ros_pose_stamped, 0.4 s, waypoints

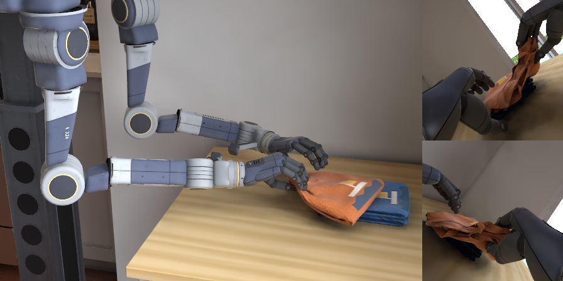R 541 18 80, 73 25 -64, 61 20 77, 6, tips 15 40 123, 20 62 125, 4 61 125, -13 58 122, -28 58 109. L 553 147 54, 66 -43 -62, -52 34 -79, 70, tips 15 -4 125, 21 -89 125, 4 -90 125, -13 -89 122, -27 -90 109. Base. Camera 700 -1314 707, -25 90 -36, 97 26 -1
right_pose: {position: {x: 0.5414, y: 0.0176, z: 0.0801}, orientation: {x: 0.528, y: 0.735, z: 0.346, w: 0.246}}
right_gripper: {position: 0.0058}
right_thumb: {thumb_x: 0.0151, thumb_y: 0.0403, thumb_z: 0.1227}
right_index: {index_x: 0.0201, index_y: 0.0616, index_z: 0.1251}
right_middle: {middle_x: 0.0040, middle_y: 0.0607, middle_z: 0.1251}
right_ring: {ring_x: -0.0129, ring_y: 0.0578, ring_z: 0.1223}
right_little: {little_x: -0.0280, little_y: 0.0581, little_z: 0.1092}
left_pose: {position: {x: 0.5531, y: 0.1475, z: 0.0539}, orientation: {x: -0.428, y: 0.791, z: -0.386, w: 0.207}}
left_gripper: {position: 0.0699}
left_thumb: {thumb_x: 0.0148, thumb_y: -0.0044, thumb_z: 0.1245}
left_index: {index_x: 0.0208, index_y: -0.0890, index_z: 0.1255}
left_middle: {middle_x: 0.0041, middle_y: -0.0896, middle_z: 0.1251}
left_ring: {ring_x: -0.0128, ring_y: -0.0893, ring_z: 0.1218}
left_little: {little_x: -0.0275, little_y: -0.0899, little_z: 0.1090}
base: {forward: 0.0000, left: 0.0000, turn_left: 0.000}

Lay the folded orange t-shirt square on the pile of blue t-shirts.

right_pose: {position: {x: 0.5405, y: 0.0181, z: 0.0804}, orientation: {x: 0.528, y: 0.734, z: 0.348, w: 0.248}}
right_gripper: {position: 0.0000}
right_thumb: {thumb_x: 0.0183, thumb_y: 0.0639, thumb_z: 0.1114}
right_index: {index_x: 0.0198, index_y: 0.0468, index_z: 0.1199}
right_middle: {middle_x: 0.0048, middle_y: 0.0530, middle_z: 0.1220}
right_ring: {ring_x: -0.0128, ring_y: 0.0558, ring_z: 0.1213}
right_little: {little_x: -0.0279, little_y: 0.0594, little_z: 0.1092}
left_pose: {position: {x: 0.5782, y: 0.1314, z: 0.0539}, orientation: {x: -0.429, y: 0.791, z: -0.385, w: 0.207}}
left_gripper: {position: 0.0697}
left_thumb: {thumb_x: 0.0148, thumb_y: -0.0045, thumb_z: 0.1245}
left_index: {index_x: 0.0208, index_y: -0.0892, index_z: 0.1254}
left_middle: {middle_x: 0.0042, middle_y: -0.0897, middle_z: 0.1251}
left_ring: {ring_x: -0.0127, ring_y: -0.0889, ring_z: 0.1216}
left_little: {little_x: -0.0283, little_y: -0.0913, little_z: 0.1087}
base: {forward: -0.0007, left: -0.0006, turn_left: 0.000}
